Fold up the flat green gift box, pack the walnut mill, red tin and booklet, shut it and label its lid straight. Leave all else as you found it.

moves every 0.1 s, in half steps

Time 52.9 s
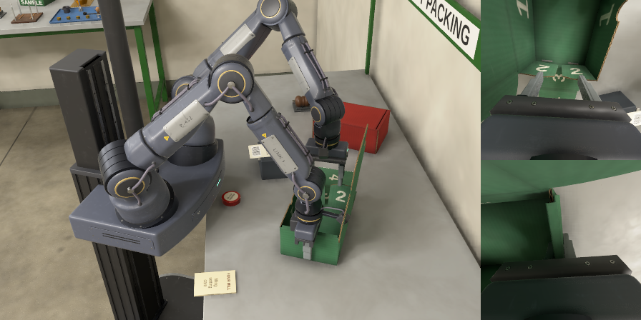C534 R528746492500600500467500406009e487623505 L547726545502600499406502533070e517618597

R496530495
hold
hold
hold
R496518495 L495504504
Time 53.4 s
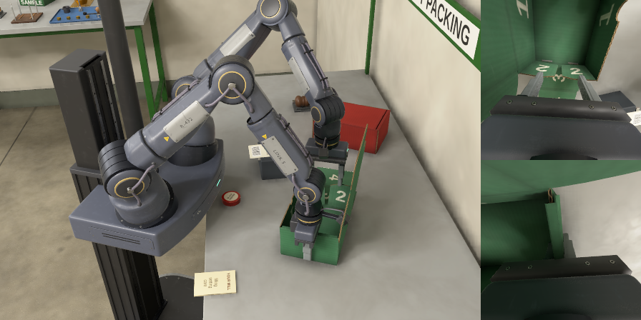C534 R528747492500600500467500406009e487623505 L547726545501600500406502533070e517618597

R496512495 L495490504
R496510495 L496476501
L497466505500496500460
L500476540500474500460
L507492580500450500460
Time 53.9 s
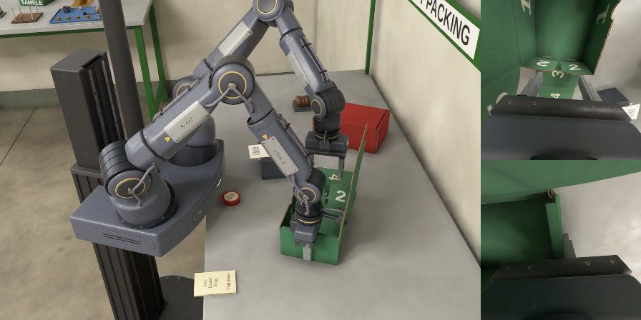C534 R528747492500600500467500406009e487623505 L546722548501600500404501526072e513614600

L515506606500430500500
L521516611501420502460
L531530601501414502460
L540540590500410500460
L543546583500406500500
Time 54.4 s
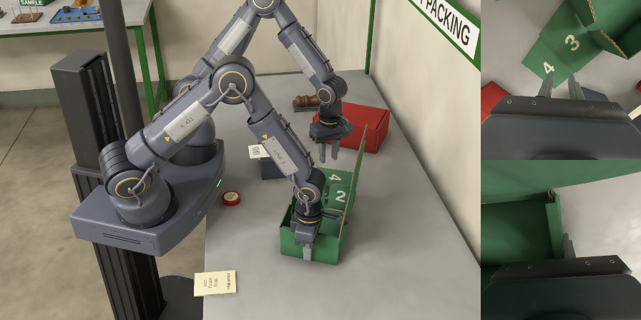C534 R528747492500600500467500406009e487623505 L553727574500600500409500458023e510613609

L545548580502406499500
L543548574502414499500
L539550567502422499500
L525556546500442500500
L514556523499466498500
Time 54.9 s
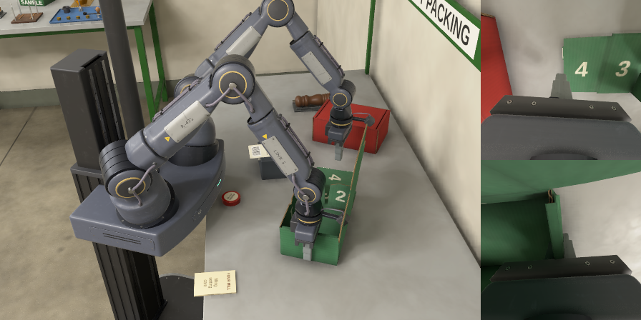C534 R528747492500600500467500406009e487623505 L564741592499600500460500408000e517621609

L504536507499486498500
hold
hold
hold
L499510498502500499500
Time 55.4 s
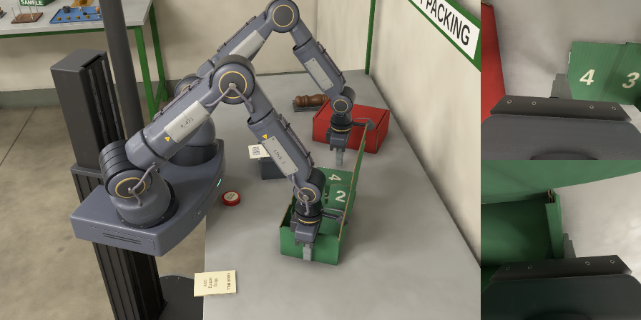C534 R528747492500600500467500406009e487623505 L565745593500600500466500406000e520624609

L498522501502498499500
L497522499
L497514497
L497506490
L496504487
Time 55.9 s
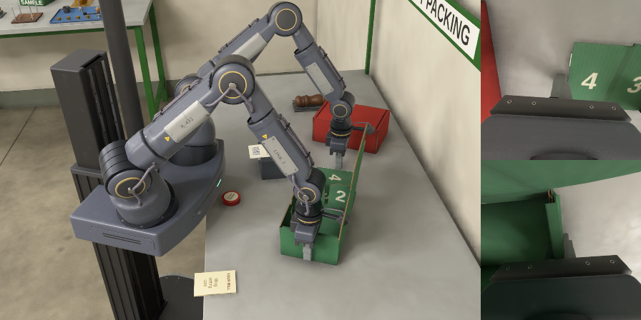C534 R528747492500600500467500406009e487623505 L565749593500600501467501405000e522626608

L495502485
hold
L496496493
L496488495
L496474495496500501500
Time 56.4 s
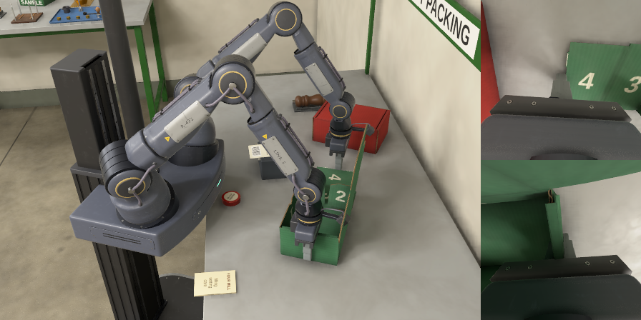C534 R528747492500600500467500406009e487623505 L564749592500600501467501405000e521626607

L496464493490500503500
L494460489479500507500
L493458483468500510500
L491456478462500512500
L488456470462500512500
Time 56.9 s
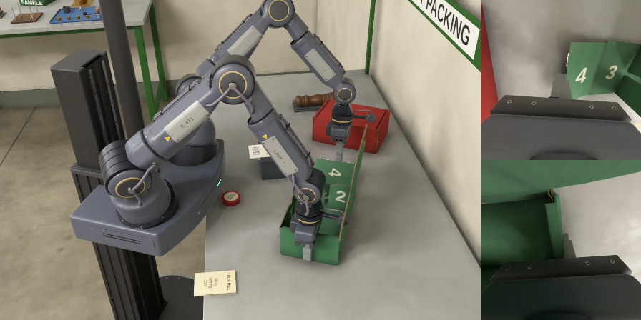C534 R528747492500600500467500406009e487623505 L563739590494598481468480407000e516624619

L488460464462500512500e488518554
L486466458463500514500e495526550
L483478455463500514500e501532542
L482492449462500512500
L483510453473500509500
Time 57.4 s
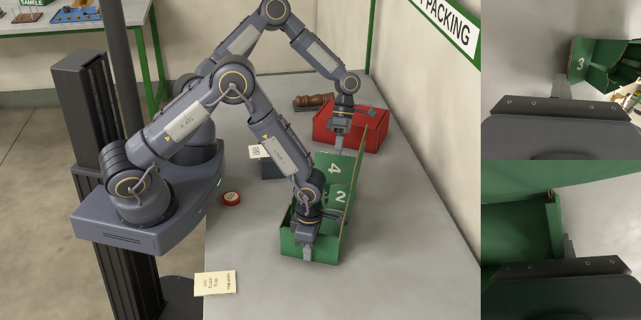C534 R528747492500600500467500406009e487623505 L560732581484587454472451418000e515630630

L484526457483500506500
L486540464
L485540467496500501540
L483514466498500501540
L488478468500500500540
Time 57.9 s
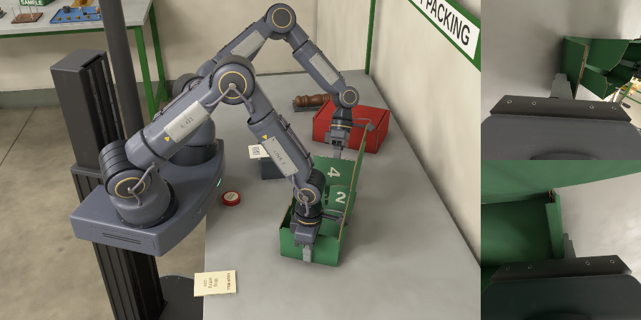C534 R528747491500600500467500406009e487623505 L557738571480581445474441424005e519636630

L490460474500500500540
L491468478500500500540
L493480483500500500536
L494488487
L496496489
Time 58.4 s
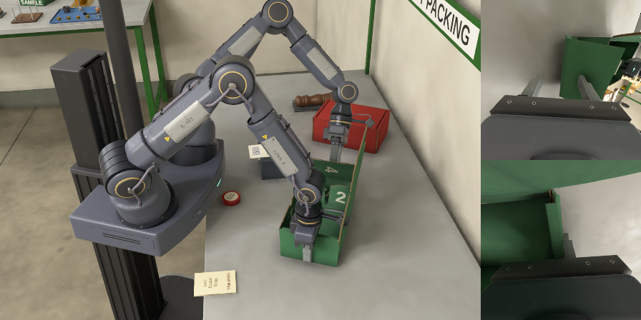C534 R528747491500600500467500406009e487623505 L556732567480581445474441424070e517631628

L497500490
hold
hold
L497500499
hold
L497502497498500501500
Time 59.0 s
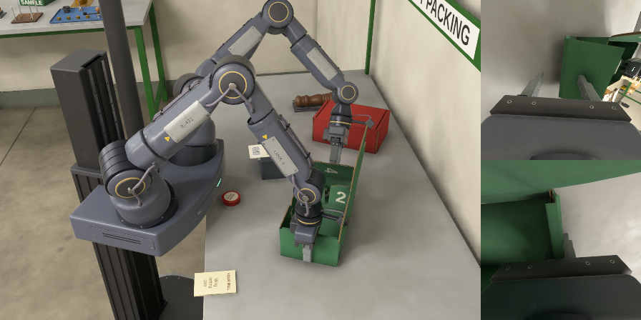C534 R528747491500600500467500406009e487623505 L555732566480581444474441424070e517631628

L494508483479500507500
L494512468462502512500
L490506457470502510500
L483496449
L478484440503500497500
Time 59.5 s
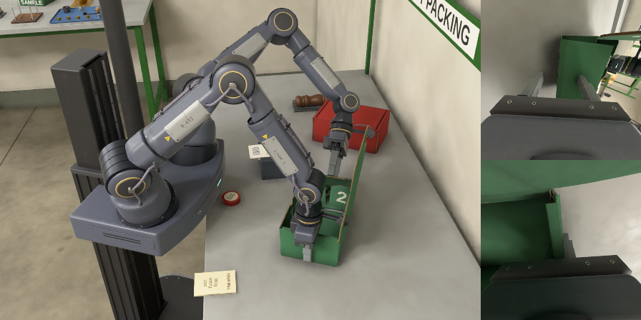C534 R528747491500600500466500406009e487623505 L553733556475567431477426437070e520641632

L477478440511498496478
L477476442517498494500
L479478448519500494500
L483486453517500493500
L485492461513500494475
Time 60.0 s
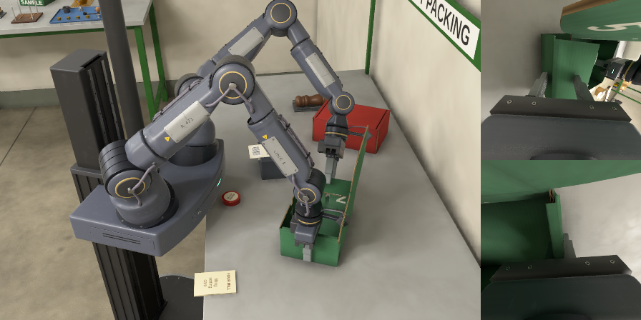C534 R528747491500600500466500406009e487623505 L548728543479577440474437427047e520630621

L490498476508500498500
L494502489510500497500
L494516494538500488500e497468438
L493524492567502479492e493450389
L498524492560502478500e492458391
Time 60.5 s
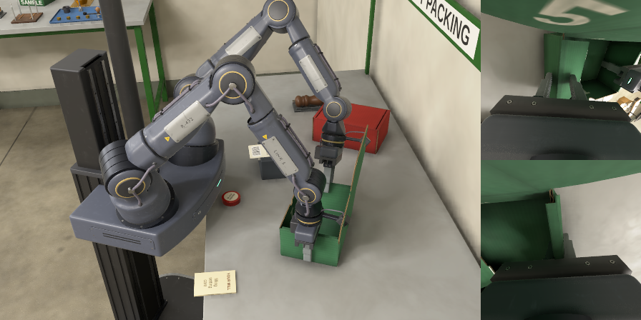C534 R528747491500600500466500406009e487623505 L547731540487594468468465412036e519623607

R497510503 L500524500541500485497e496478415
L499538504541500485500
L499552503551500482497
L501558502537500486500
L501562502517500494493
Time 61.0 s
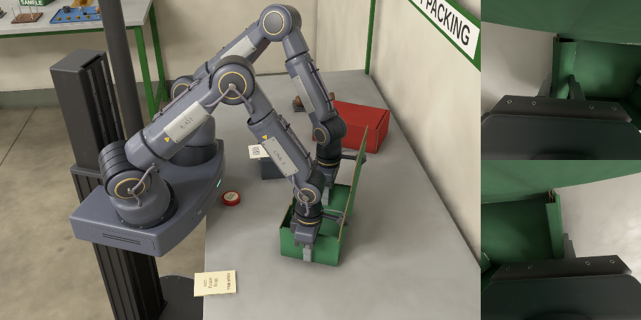C534 R528747491500600500466500406009e487623505 L547741540500600500466500406028e517620580

L500546506
L499530509500500500485
L500520513
L500518515
L501516516
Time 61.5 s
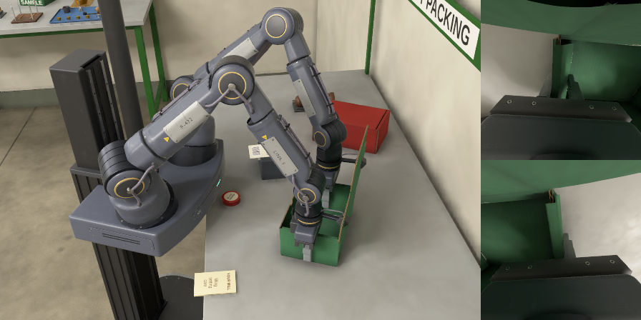C534 R528747491500600500466500406009e487623505 L547743541500600498466498406027e519622579

L501516516504498501490
L501516516506498500490
L501516516506500500490
hold
hold
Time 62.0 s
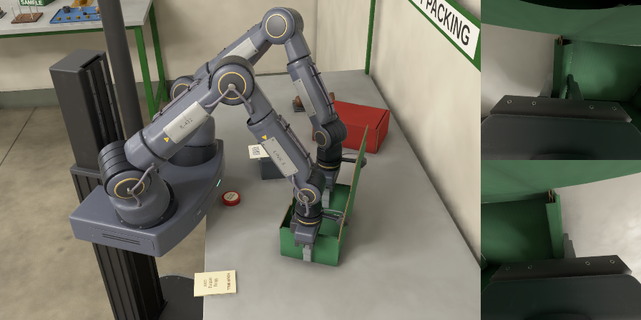C534 R528747491500600500466500406009e487623505 L548743541500600498466498406025e519622580

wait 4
L500520515
L500522515
L500520515
L500514515
L500510515
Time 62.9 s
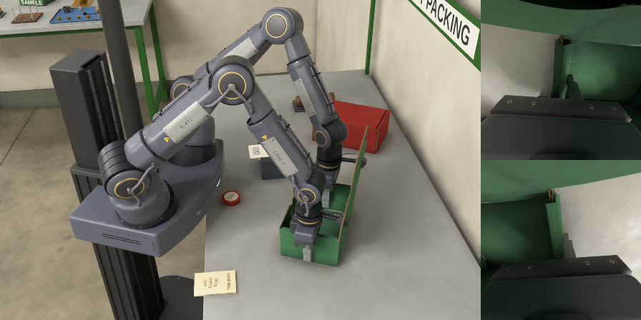C534 R528747491500600500466500406009e487623505 L548743541500600498466498406025e519622580

L500506515
L500504515
L500504513506500498490
hold
hold
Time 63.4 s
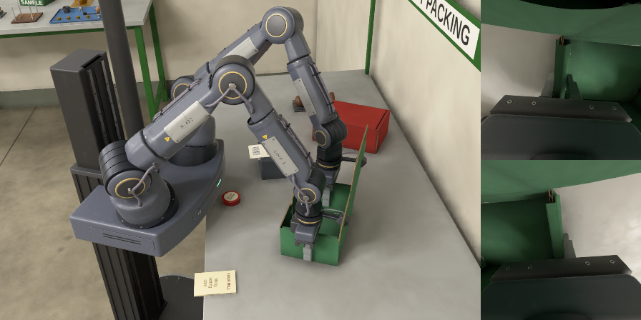C534 R529747492500600500467500406009e487623505 L548742542500600498466498406022e519621580

hold
hold
L499506509506500500490
hold
hold
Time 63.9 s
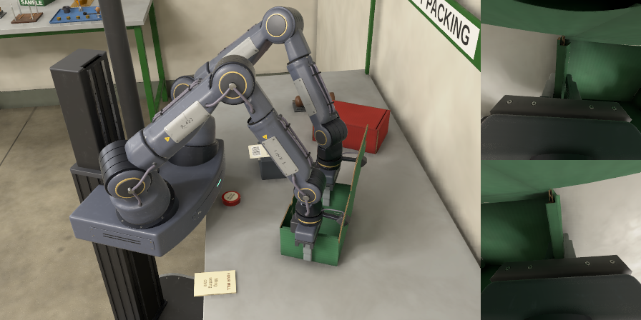C534 R529747492500600500467500406009e487623505 L548742542500600498466499406020e519621580

L498506507504500499500
hold
L498502507
L498498507
L497494505
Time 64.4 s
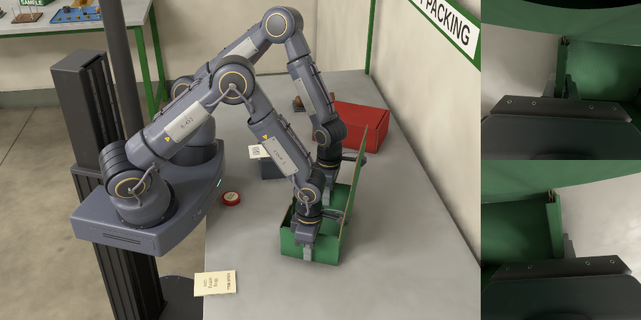C534 R529747492500600500467500406009e487623505 L548742542500600498466499406018e519621580

L499494504504500501491
L499496503504500501492
L499498503502500499492
L498498501502500499493
L498498501502500499494
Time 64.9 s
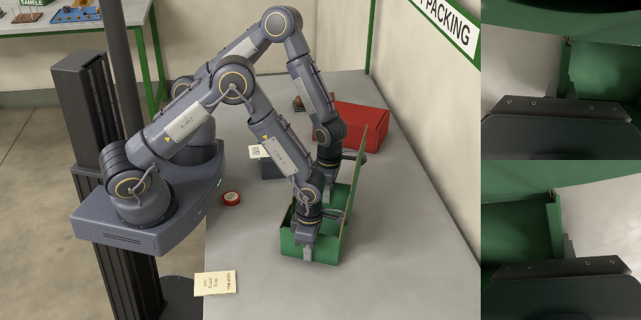C534 R529747492500600501467501406009e487623505 L548742543500600500466500406011e518620580

L497498499502500499495
L497498497500500500495
L497498497498500501495
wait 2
L497508497
L497518497
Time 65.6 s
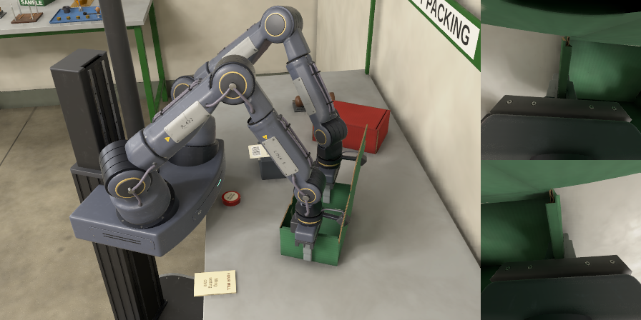C534 R529747492500600501467501406009e487623505 L548742543500600501467501406009e518621580

L497524497
L497532497
L497538497
L497538497
L495534497
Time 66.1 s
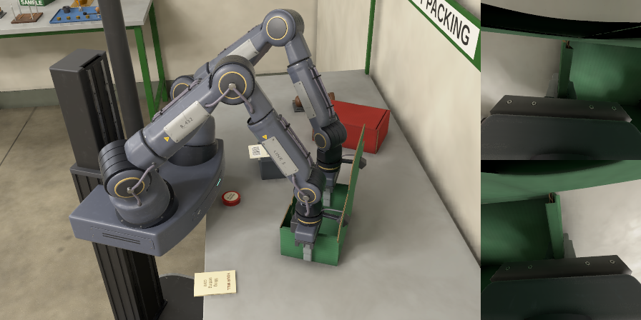C534 R529747492500600500467500406009e487623505 L548745543501600500467501406010e520623578

L495532497
L495532497
L493530498
L493528498
hold
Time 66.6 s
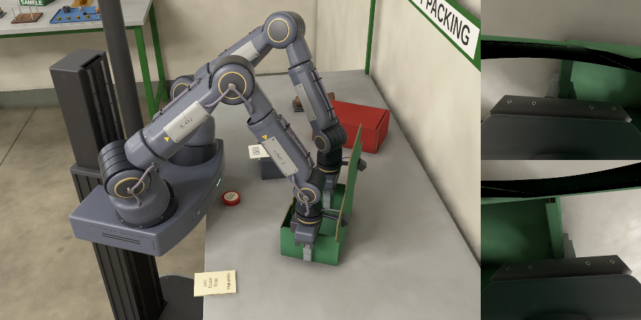C534 R529747492500600500467500406009e487623505 L548747543501600500467501406010e520624578

hold
R500506500500502500515 L491516499501500502515
R502502499 L490506501
R502498499 L490500501
R500490500 L490492501
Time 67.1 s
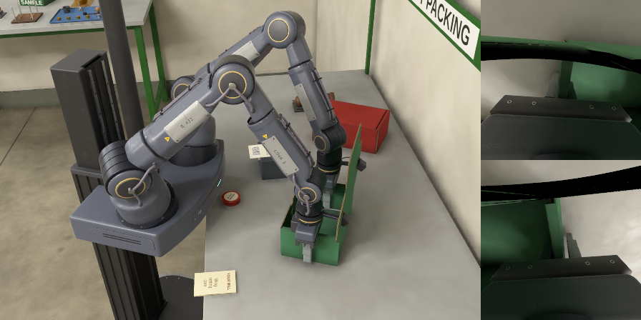C534 R529747492500600500466500406023e487623505 L548747543501600500467500406009e520623578

R498474501 L492474501501502502500
R498452501 L496452499
R498422501 L498422501
R495402497500500500482 L499404503
R483396487 L500400519e460452551
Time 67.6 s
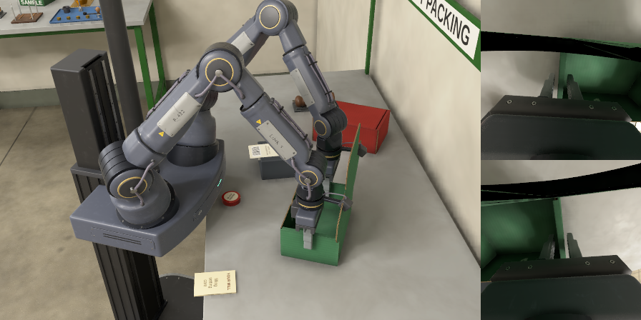C534 R529732492500600500466500406024e479614506 L547732543500600500466500406025e513615583

R464404467499500496500 L500408540499498498540e458456560
R437432442498500492500 L506438578499494496540
R413456421496500489500e422444460 L508464609501492496540
R402474412494500487500e421452452 L510484627501490496540
R397478407494500487500e412456442 L510488635501490496540
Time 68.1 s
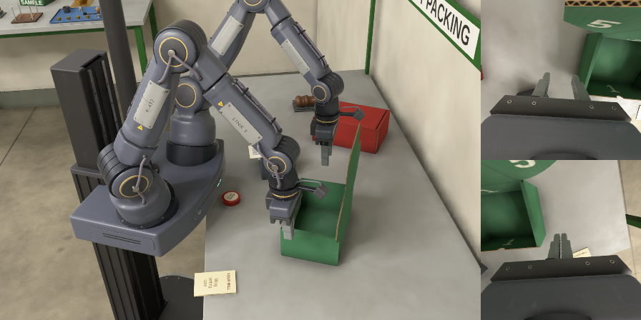C534 R513715476508600498466501406003e459599497 L549718564503600500471501404051e503605601

R394478406494500487500e408464435 L511492637499490496500
R403482414496500487500e410472443 L509492634498492494500
R435488443e440484463 L513490637500490494500
R474496479e481496487 L512490635500490494500
Re503500501 L514490634501490496500
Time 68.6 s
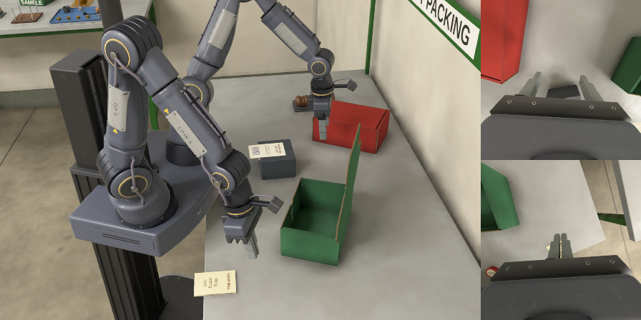C534 R494712460517598495467501406003e441593485 L552715596507600499479501402077e493603616

L512492635501490496500
L508496636501490496500
L510502635500490494500
L512508635500492494500
L511512637500492494500
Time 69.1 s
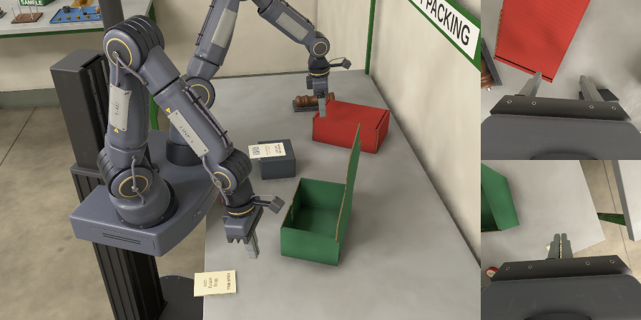C534 R494712460516599495466501406003e441593485 L556715634512599500488501401077e491605625

L511514637500490494500
L511516631500490494500
L509516634500490494500
L510514635500490494500
L511514631500490494500
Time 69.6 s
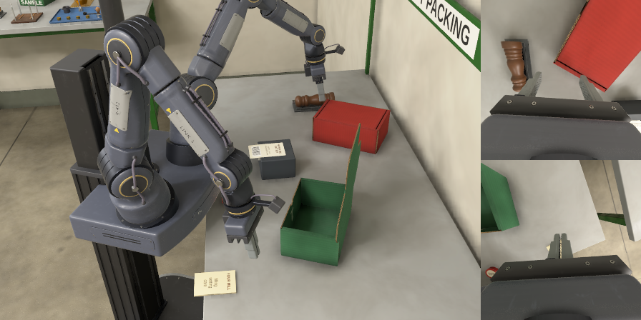C534 R494712460516599495466501406003e441593485 L559719666516599500495501400077e495615637

L511514633501490496500
L509514632501492496500
L509512625500492494500
L504508578501494496500
L501500529
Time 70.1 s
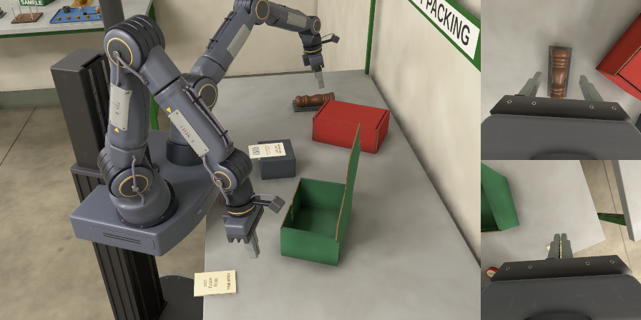C534 R494712460516599495466500406003e441593485 L562723700520598500503500400077e499632650

hold
hold
hold
hold
L499498498
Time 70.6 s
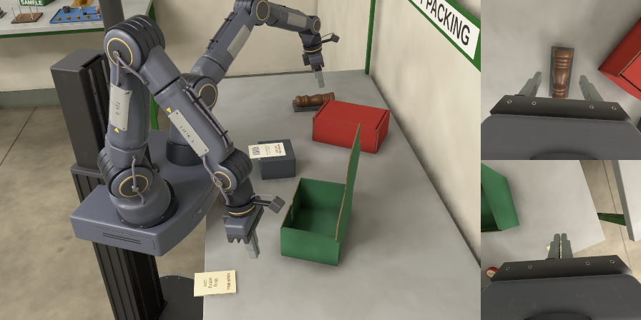C534 R494712460516599495466500406003e441593485 L562723700521598501504500400077e499632650

L499498498
hold
hold
L493524498
L489550497
L486568496
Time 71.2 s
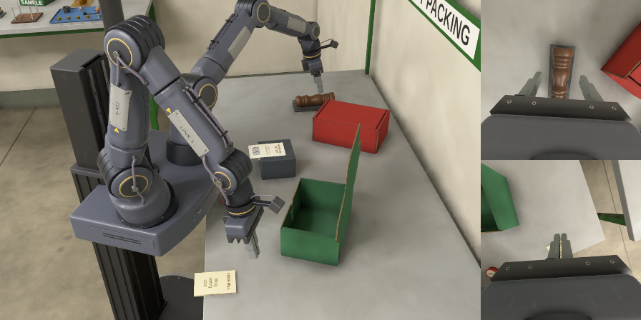C534 R494712460516599495466500406003e441593485 L561730700520598501504500400077e500634651

L489564497
L490560495
L494546496
L497536497
L497528499
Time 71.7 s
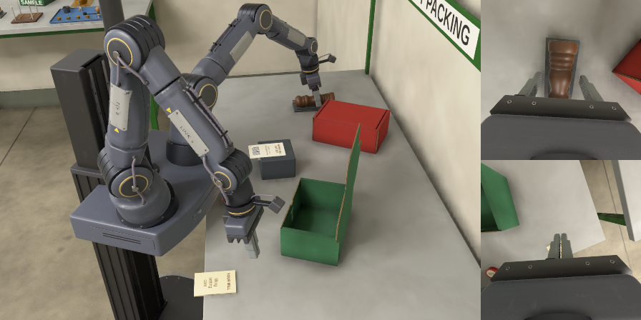C534 R494712460516599495466500406003e441593485 L560744699520598501504500400077e501641654

L498516501
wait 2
L497498499500500500460
L497498499500500500460
L497498499500500500460
hold
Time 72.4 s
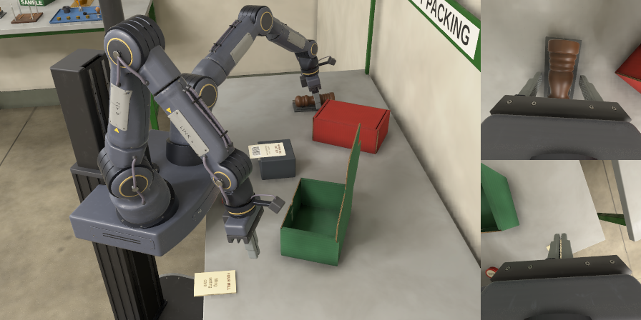C534 R494712460516599495466500406003e441593485 L560745700520598501504500400069e502643654

L497496499499500498464
hold
hold
hold
hold
L497490499
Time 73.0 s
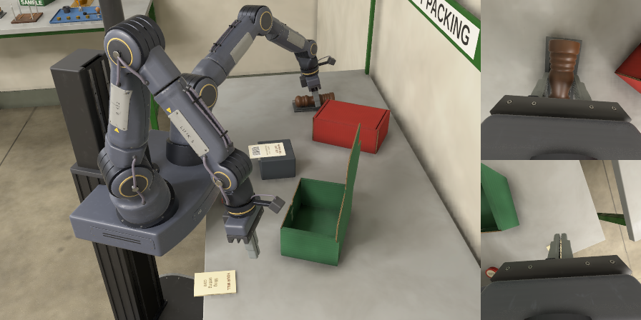C534 R494712460516599495466500406003e441593485 L560745699521598501504500400046e501642654

L497480499
L497464499
L497448499
L496426499
L494408500
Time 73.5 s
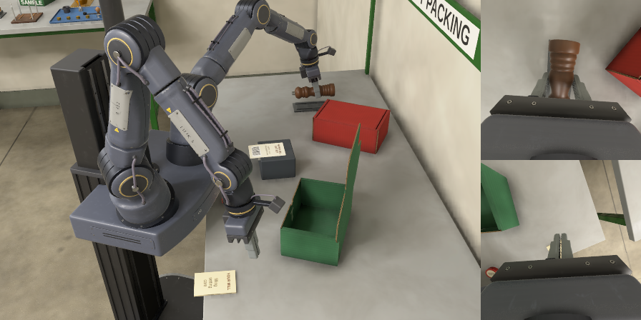C534 R494712460516599495466500406003e441593485 L560733700521598501504500400046e500636652

L491392499
L491396499
L495430497
L497474499
hold
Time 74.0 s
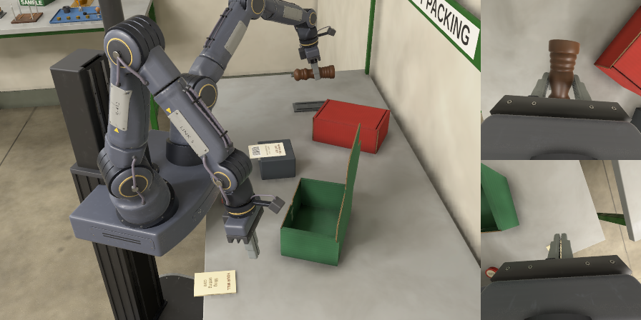C534 R494712460516599495466500406003e441593485 L559716699521598501504500400046e496627648

hold
L493494458502512499500
L487490414503524497500
L485486381504534494500
L482488373503538495500
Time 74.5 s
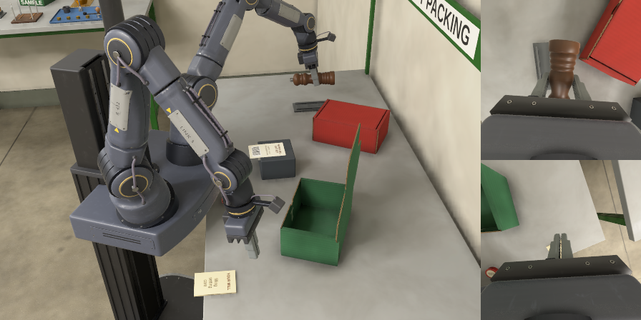C534 R494712460516599495466500406003e441593485 L557715682524597499486503401046e491618643

L481490370503540495500
L481490370503538495500
L481488370503538495500
L482488371503538497500
L480488368505542496500
